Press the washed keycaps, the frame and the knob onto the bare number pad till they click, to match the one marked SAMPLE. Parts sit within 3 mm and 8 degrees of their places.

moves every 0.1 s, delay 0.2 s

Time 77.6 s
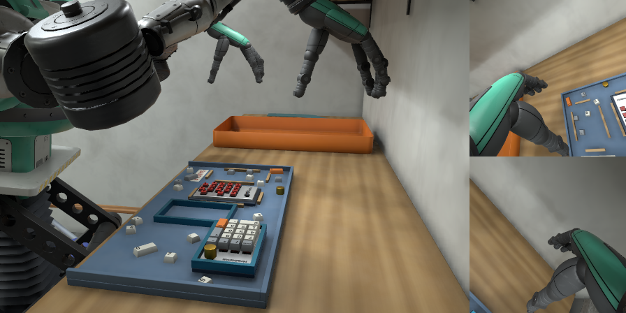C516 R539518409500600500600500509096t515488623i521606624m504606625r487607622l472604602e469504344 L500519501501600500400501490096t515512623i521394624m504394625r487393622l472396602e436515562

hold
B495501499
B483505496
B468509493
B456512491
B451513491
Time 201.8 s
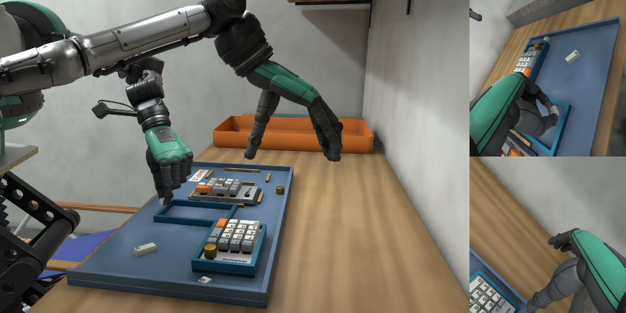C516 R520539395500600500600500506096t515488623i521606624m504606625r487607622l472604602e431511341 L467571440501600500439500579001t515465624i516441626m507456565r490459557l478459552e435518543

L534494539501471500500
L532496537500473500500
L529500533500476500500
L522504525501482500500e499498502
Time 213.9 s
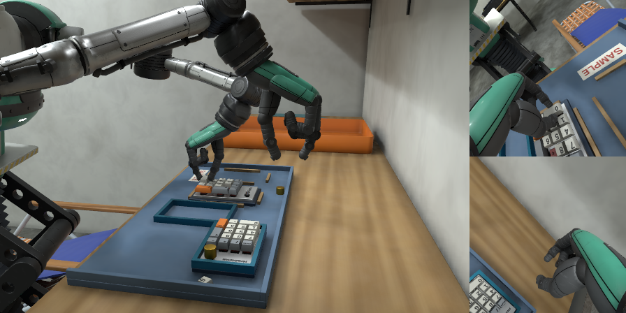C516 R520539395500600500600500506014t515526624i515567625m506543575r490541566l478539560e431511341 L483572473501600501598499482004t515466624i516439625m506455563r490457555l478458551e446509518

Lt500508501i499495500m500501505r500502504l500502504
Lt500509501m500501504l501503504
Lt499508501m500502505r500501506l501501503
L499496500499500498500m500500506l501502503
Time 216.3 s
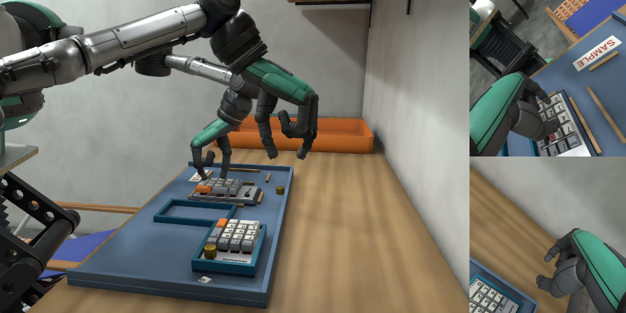C516 R519539393500600500599500486014t515526624i515567625m506543575r490541566l478539560e431511342 L488570472512599499598488484017t515474625i515429627m507456574r490460566l478461560e447507519

R483510494499550501500e517493517 L506485524499462502500i500505499e491497530
R484513494499551501500e517481516 L507488528499456502500e488499536
R484512492499551500500e517474516 L508489528499454502500i500503499e484499539
R484513492499551501500e516467517 L507489529498453502500e481499541
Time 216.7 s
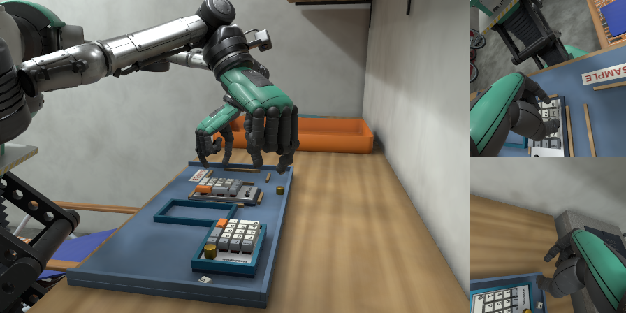C516 R512542390500600501566501425014t515526624i515567625m506543575r490541566l478539560e436511347 L489564479510599503595489528016t515474624i515430626m507456574r490460566l478461560e444505528

R483514491499551501500e515460519 L507490529498453502500e476499542
R484513491499551501500e512463520 L507491529497453502500e472499542
R484514491500551501500e510475519 L506492529497453501500e469498541
R484516491501551501500e508483516 L506493530497453501500e466497539
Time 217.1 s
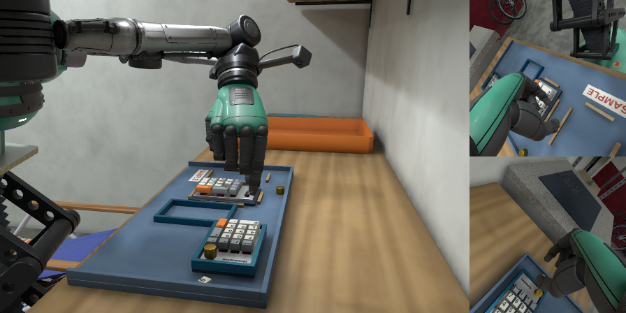C516 R505549386500600500498500400014t515526624i515567625m506543575r490541566l478539560e443498354 L492560492504600506555493583015t515474625i515432625m507456574r490460566l478461560e436505545

R483518491501551501500e505485513 L506493528497455500500e465496534
R483519491500551501500e503493507 L505495525497460500500e466496528
R484520491500551500500e500506498 L504497520498467499500e473496521
R484524491501551500500e496516488 L503501514499477500500
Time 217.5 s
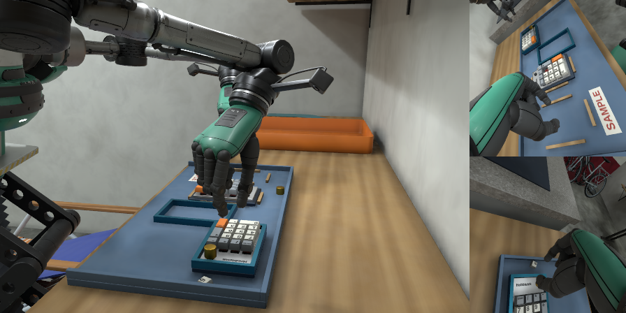C516 R498556383500600500431500428014t515526624i515567625m506543575r490541566l478539560e446489360 L494557504501600503491497600015t515474625i515432625m507456574r490460566l478461560e422504561

R485526491501548500500 L502501508499486500500
R487529492501543500500 L501501503
R489529494501535500500 L499501501500498499500
R493524497502522500500
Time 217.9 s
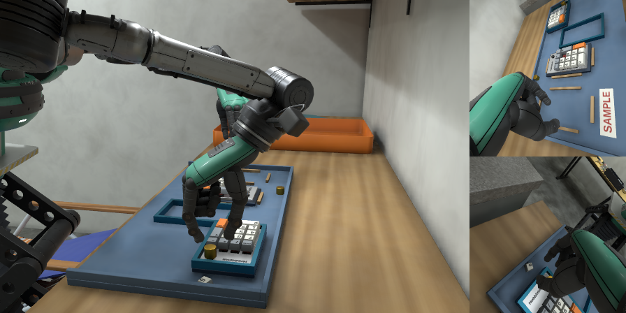C516 R491566379500600499400500491014t515526624i515567625m506543575r490541566l478539560e444493357 L495557509501600500461500592015t515474625i515432625m507456574r490460566l478461560e413502567

R496517498501511500500 L500500501500500500500
R498509499 L500500500
R500503500
hold
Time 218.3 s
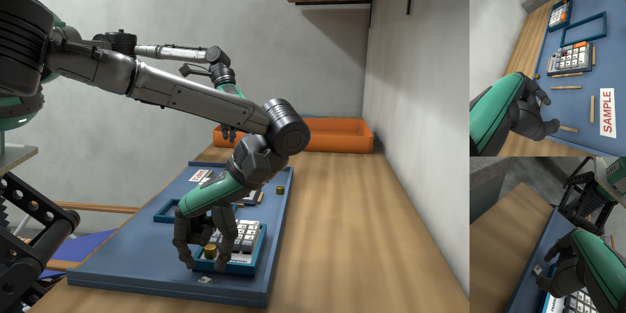C516 R489575377499600499402500520014t515526624i515567625m506543575r490541566l478539560e442499352 L495557509501600501461500592015t515474625i515432625m507456574r490460566l478461560e412502567

hold
R499504500
R499508500
R499510500
R500509500t500503500i500497500
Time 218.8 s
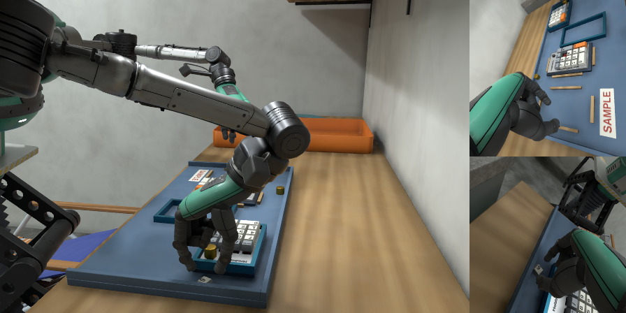C516 R489576377500600500402500520014t515526624i515567625m506543575r490541566l478539560e442500352 L495557509501600501461500592015t515474625i515432625m507456574r490460566l478461560e412502567

R500507500t500505500i500495500
R500504500i500495500
R500502500500501500500t500504500i500495500
Rt500503500i500495500
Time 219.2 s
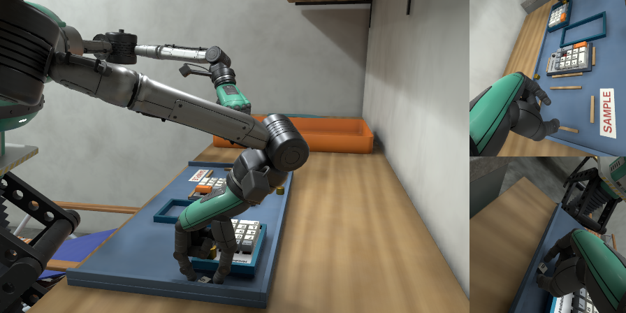C516 R489580377499600500402500520011t515528624i515565626m506543574r490541566l478539560e442502353 L495557509501600501461500592015t515474625i515432625m507456574r490460566l478461560e412502567

Rt500504500i501495500
Rt500501500i500499500
Rt500504499i501494498m500500499
Rt501510497i502489496m500500497r500500497l501500497
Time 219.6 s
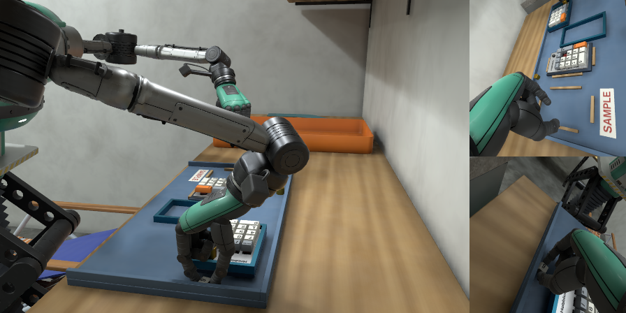C516 R489581378499600500402499521005t515532624i516560626m506543574r490541566l478539560e442502353 L495557509501600501461500592015t515474625i515432625m507456574r490460566l478461560e412502567

Rt501514496i502486495
Rt502514495m500500497r500500497
R499498499t502514495m500500497r500500497l501501497
R499494500i502487496m500500497
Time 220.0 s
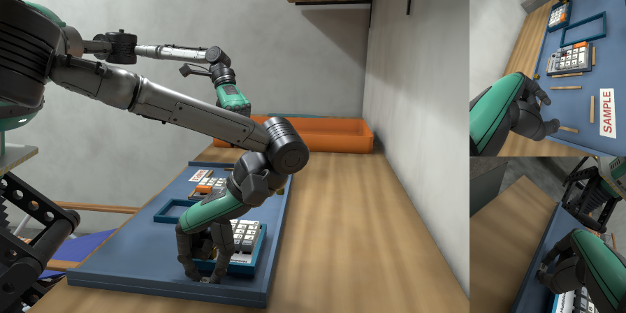C516 R489581377499600500402500521003t515533624i516558625m506543572r490541564l479539557e442502353 L495557509501600501461500592015t515474625i515432625m507456574r490460566l478461560e412502567

R500489501500499500500m500500497r500500497
R500481505500494500500i502486495m500500497r500500497l500500498
R501475512500487500500
R502475523500476500500t503513496m500500497r500501497l500500498
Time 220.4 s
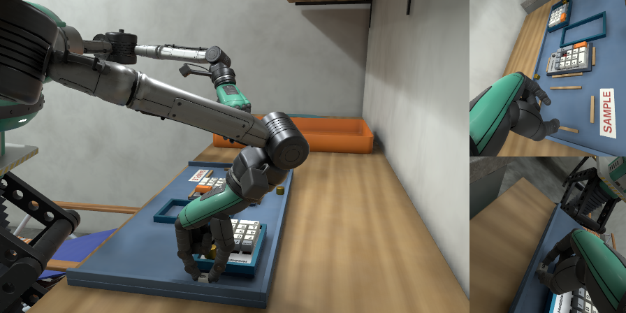C516 R488579377499600500402500520002t515534624i516558626m506544569r490541560l479540555e442501352 L495557509501600501461500592015t515474625i515432625m507456574r490460566l478461560e412502567

R503479534500465500500e514485524
R503485541500458501500i502487495m500500497l500501499e517487531
R504489543500455500500e516487533
R503494543500454500500m500501498r499501499l500501499e514491532
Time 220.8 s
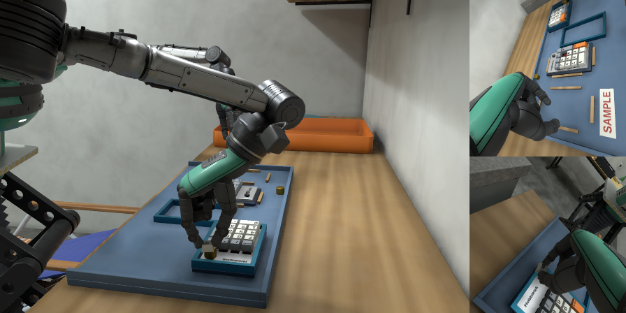C516 R489569386500600500401500487002t515534624i516558625m506544565r490541557l479540552e445495358 L495557509501600501461500592015t515474625i515432625m507456574r490460566l478461560e412502567

R503494543500454500500
R503497543500454500500
R504498544500454500500
R504500544500454500500
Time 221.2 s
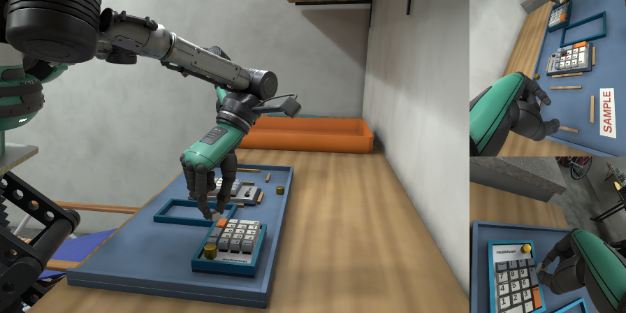C516 R490566405499600500431499427003t515533624i516558625m506545563r490542556l478541551e450491371 L495557509501600501461500592015t515474625i515432625m507456574r490460566l478461560e412502567

R503501544500454499500
R503502543500454499500
R503502543500454499500
R503503543501454500500e500490515
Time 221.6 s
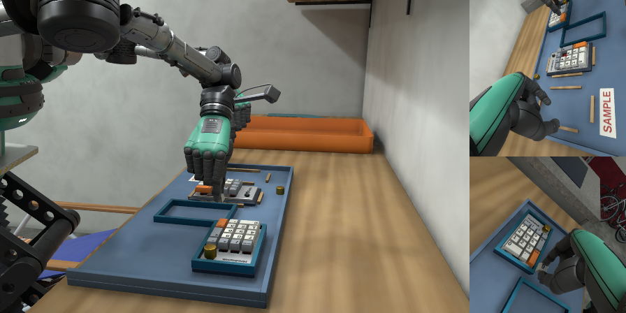C516 R492565424499600500493499400003t515533624i516558625m506545563r490542556l478541551e453488383 L495557509501600501461500592015t515474625i515432625m507456574r490460566l478461560e412502567

R504504543501454500500e499490512
R504505543501454499500
R504506542501455499500
R503507538501459500500e502509499
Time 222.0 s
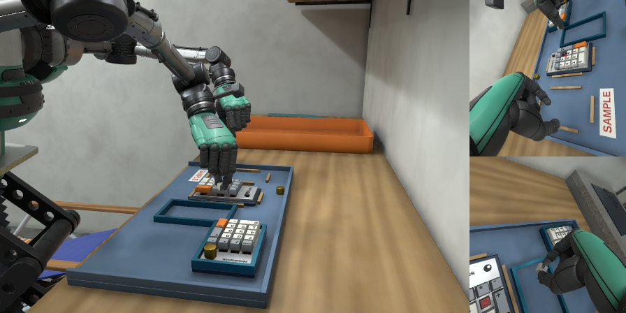C516 R493567442499600499558500418003t515533624i516558625m506545563r490542556l478541551e453484390 L495557509501600501461500592015t515474625i515432625m507456574r490460566l478461560e412502567

R503506533501464500500e502511495
R502506523501474500500e501507496
R502504514501484499500e500502498
R501504506501493500500
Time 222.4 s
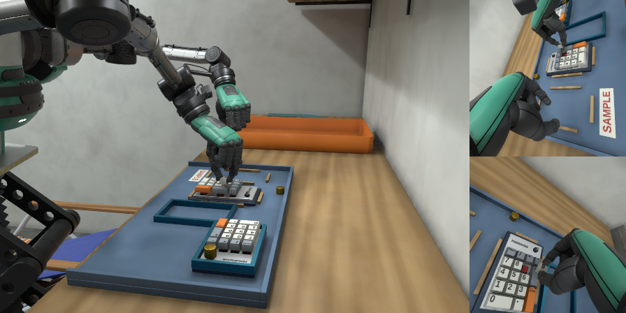C516 R494570459499600498594500467003t515533624i516558625m506545563r490542556l478541551e453487391 L495557509501600501461500592015t515474625i515432625m507456574r490460566l478461560e412503567

R501502502501498500500
hold
hold
R500502498501497500500
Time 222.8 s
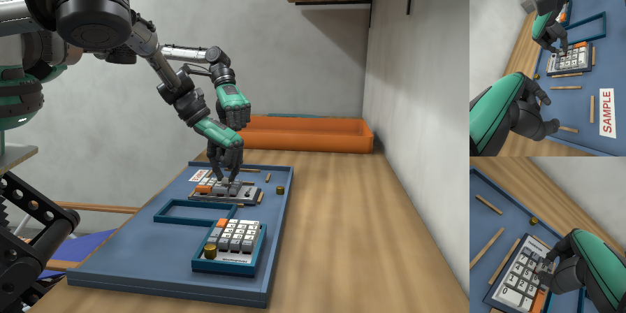C516 R494571463499600499598500482003t515533624i516558625m506545563r490542556l478541551e453487392 L495557509501600500461500592015t515474625i515432625m507456574r490460566l478461560e412502567

R500504497501494500500
R500505498500495500500
R500505500t502510497i502490497r500501500
R500504500t501504499i501497499
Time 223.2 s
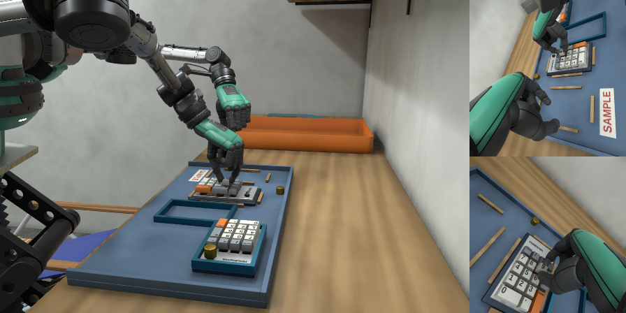C516 R494572462499600500599500486003t515533624i516558625m506545563r490542556l478541551e453488390 L495557509501600500461500592015t515474625i515432625m507456574r490460566l478461560e412502567

Rt500499500i500501500r500499500
Ri499501500r500499500
Rt500498500i499501500
Rt500498500i499502500
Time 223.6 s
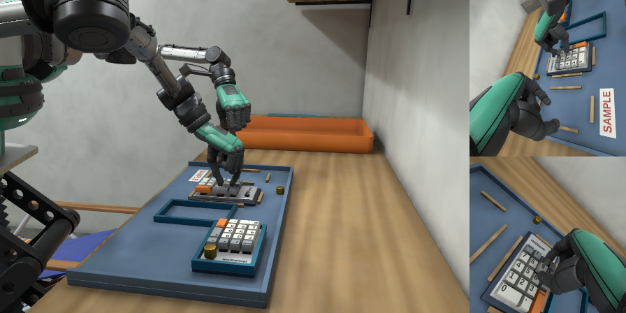C516 R494574462499600500599501488004t515533624i516559626m506545563r490542556l478541551e453488390 L495557509501600500461500592015t515474625i515432625m507456574r490460566l478461560e412502567

Rt500494500i499507500m500500502r500500501l500499501
Rt500492500i499510499m500500504r500498503l501498503
Rt500492500i499510499m500500505r500499506l500499505
Rt500494501m500497505
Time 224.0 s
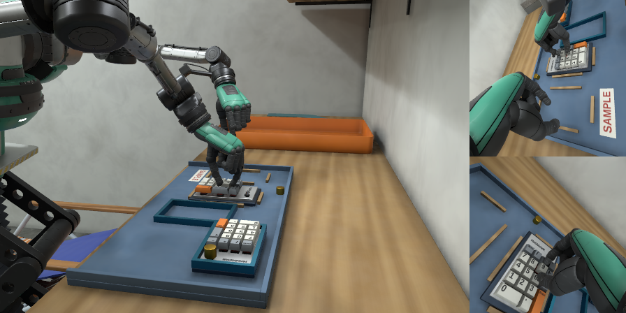C516 R494574462499600500599501488008t515530624i515561625m506545563r490542556l478541551e453488390 L495557509501600501461500592015t515474625i515432625m507456574r490460566l478461560e412502567

Rt500496500i500504500m500498505r500500503l500500502
R500499500500500501500m500501504r500500502l500500502
R500495500500500503500t501499500i501500501m500501504r500500502
R498493500501500505500r500500502
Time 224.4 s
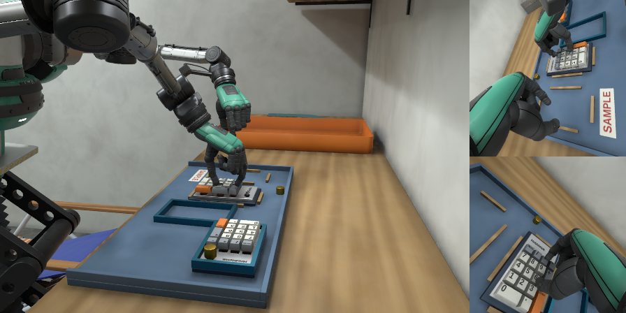C516 R494574462499600500599501488020t515522624i515571624m507543570r490540562l478540556e453488390 L495557509501600500461500592015t515474625i515432625m507456574r490460566l478461560e412502567

R492493500501500506500t500503501i500497501r500500502l501500502
R488496500501500506500t500505500i500496500r500500502
R488499501501500505500
R491503501500500504500
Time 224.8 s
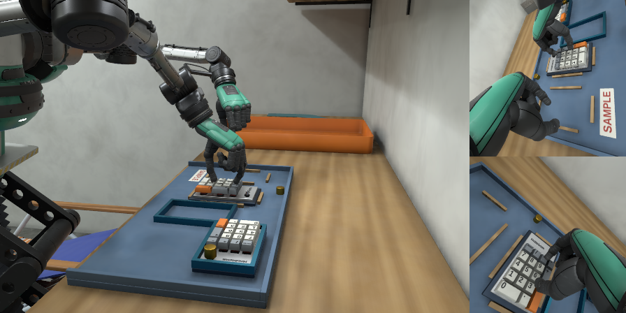C516 R493572462493600500599507487021t515521624i515571626m507544574r490540565l478540558e453487388 L495557509501600500461500592015t515474625i515432625m507456574r490460566l478461560e412502567

R495508500
R499511500
R500511500
R499512500
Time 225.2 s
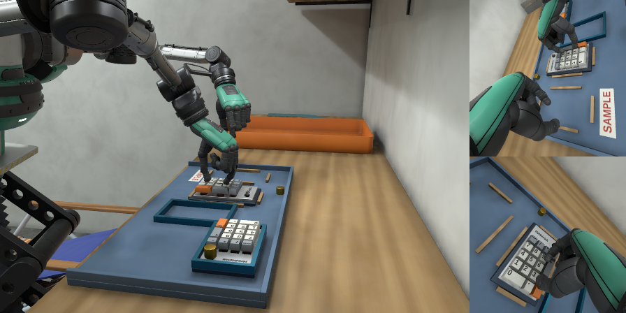C516 R489573462488599501598512487015t515525624i515568625m507543574r490540566l479540559e453488388 L495557509501600500461500592015t515474625i515432625m507456574r490460566l478461560e412502567

R498512500i499503501
hold
Ri499505502
Ri499506502
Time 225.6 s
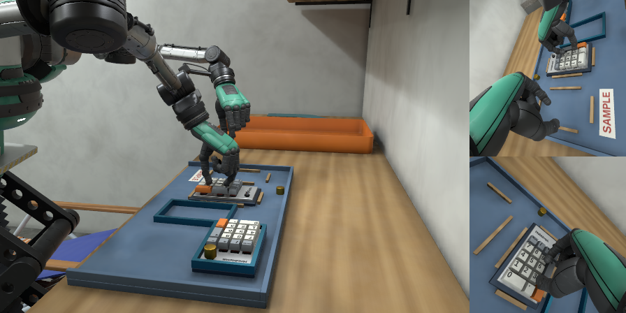C516 R490574462490599501599511487013t515526624i515564624m507543574r490540566l479540559e453489388 L495557509501600501461500592015t515474625i515432625m507456574r490460566l478461560e412502567

R497506500
R497498501t499500500i499507502
R496493498500500502500i499507502
R494493493500500500500i500505501
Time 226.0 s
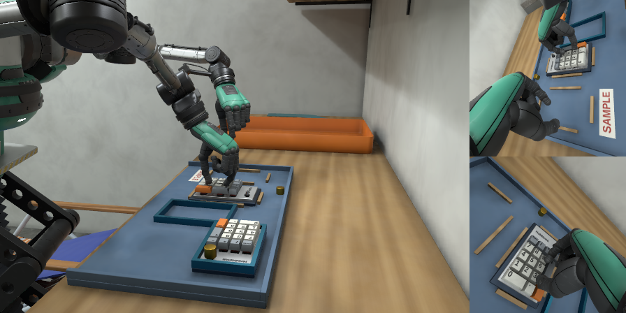C516 R489574463489599501599511487014t515526624i515566625m507543574r490540566l479540559e453489388 L495557509501600501461500592015t515474625i515432625m507456574r490460566l478461560e412502567

R489495484500501498500
R481498473500502497500i500498499
R475500465499503496500i500496499
R472503461499504495500
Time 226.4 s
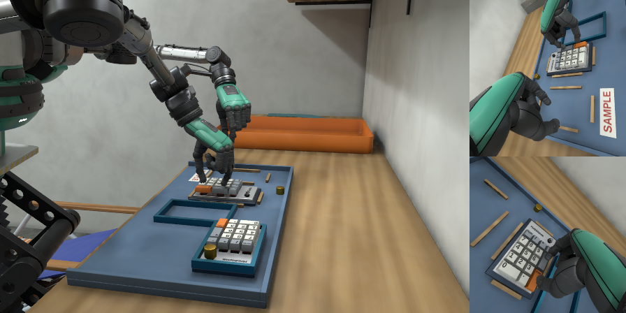C516 R486571458490600501599510486017t514526624i515572626m507544574r490540566l479540559e453487385 L495557509501600500461500592015t515474625i515432625m507456574r490460566l478461560e412502567

R472506463499504496500
R476507467499503496500
R482508475499502497500
R488509484
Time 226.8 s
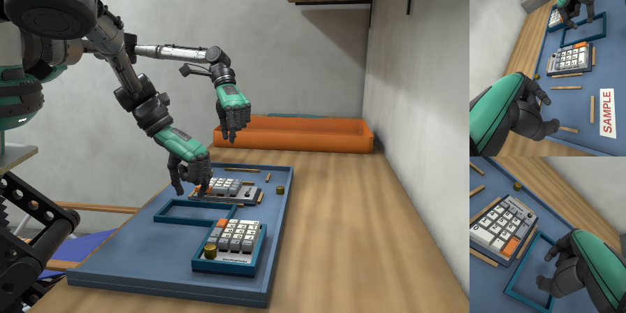C516 R475573442497600501598503481015t514526624i515568626m507544574r490540566l479540559e449484372 L495557509501600500461500592015t515474625i515432625m507456574r490460566l478461560e412502567

R494507492499501500500
R498504497
hold
hold
